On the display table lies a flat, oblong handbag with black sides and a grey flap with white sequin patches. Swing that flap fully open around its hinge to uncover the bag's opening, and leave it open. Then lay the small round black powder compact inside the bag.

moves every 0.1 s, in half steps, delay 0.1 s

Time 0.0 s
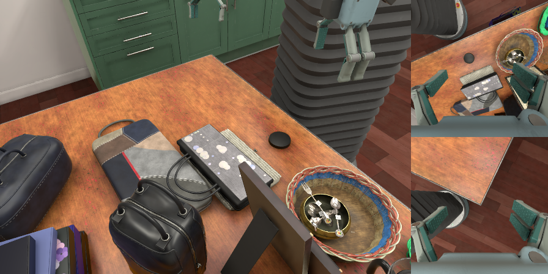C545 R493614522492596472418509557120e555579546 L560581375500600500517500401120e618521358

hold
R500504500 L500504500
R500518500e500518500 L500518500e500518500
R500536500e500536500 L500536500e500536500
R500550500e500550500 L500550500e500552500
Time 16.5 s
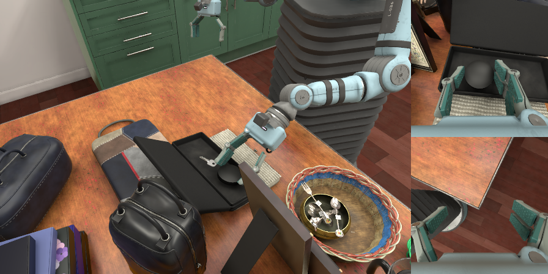C545 R493635522492596472418509557120e555599546 L508638352432553449434488575062e605602396

L520508513503500494500
L522508515504500493500
L517508514504500496500
L513506509503500497500
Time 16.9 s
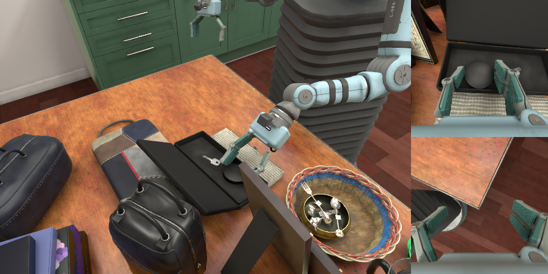C545 R493635522492596472418509557120e555599546 L512640355434556450434489574062e608603397

L509506505
hold
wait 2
L500500500500500500500
hold
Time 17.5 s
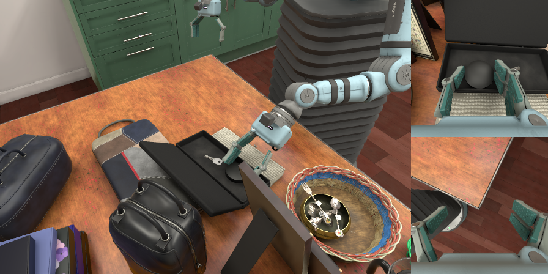C545 R493635522492596472418509557120e555599546 L513640355434557451434488574062e610603397

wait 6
L500500500500500500517
hold
hold
hold
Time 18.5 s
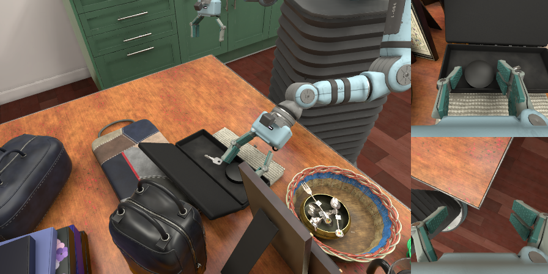C545 R493635522492596472418509557120e555599546 L513641355434557451434488574078e610603397

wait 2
L501496501
L503488503500500497500
L509474505
L522450515
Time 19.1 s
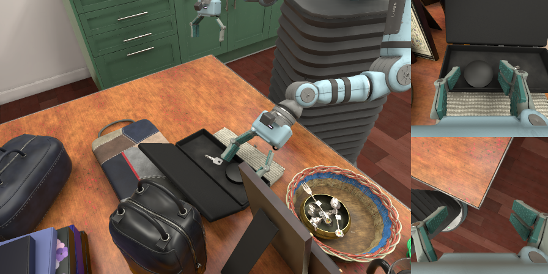C545 R493635522492596472418509557120e555599546 L514640356435557451434488574079e610603397

L535434527
L548432537
L552442541
L542462531
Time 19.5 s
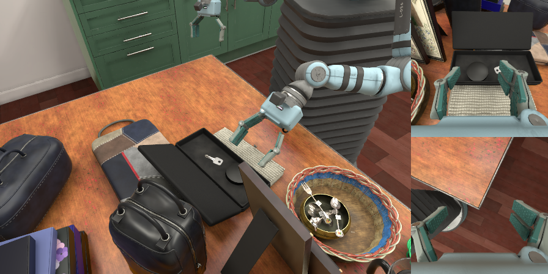C545 R493635522492596472418509557120e555599546 L520628361435558451434489574079e618600392

L528478520
L512492508
hold
L500500500
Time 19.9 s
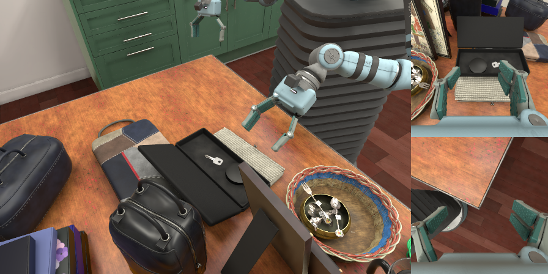C545 R493635522492596472418509557120e555599546 L527622365435558451434489574079e624598390

hold
hold
hold
hold
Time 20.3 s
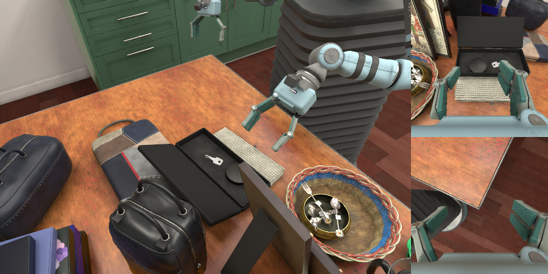C545 R493635522492596472418509557120e555599546 L527622365435558451434489574079e624598390

hold
hold
hold
hold
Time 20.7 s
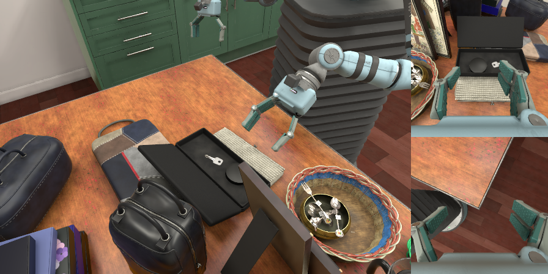C545 R493635522492596472418509557120e555599546 L527622365435558450434489574079e624598390

done
